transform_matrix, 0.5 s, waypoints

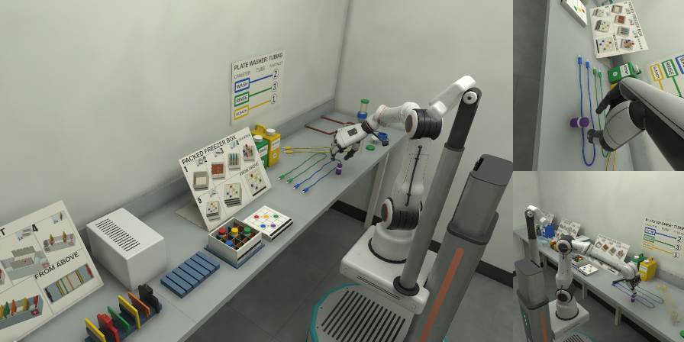R 457 -280 97, 30 -26 -92, 64 77 0, 25, tips 21 34 176, 22 99 178, 9 62 106, -14 57 94, -30 55 85. Base. Camera -196 1258 945, 52 -69 -50, -78 -62 4
matrix: -0.705 0.643 0.300 0.457 0.589 0.766 -0.257 -0.280 -0.395 -0.005 -0.919 0.097; gripper: 0.025; thumb: 0.021 0.034 0.176; index: 0.022 0.099 0.178; middle: 0.009 0.062 0.106; ring: -0.014 0.057 0.094; little: -0.030 0.055 0.085
base: 0.000 0.000 0.000

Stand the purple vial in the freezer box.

matrix: -0.709 0.637 0.301 0.452 0.587 0.771 -0.248 -0.280 -0.390 0.001 -0.921 0.066; gripper: 0.020; thumb: 0.021 0.039 0.176; index: 0.021 0.094 0.178; middle: 0.008 0.062 0.106; little: -0.030 0.055 0.084
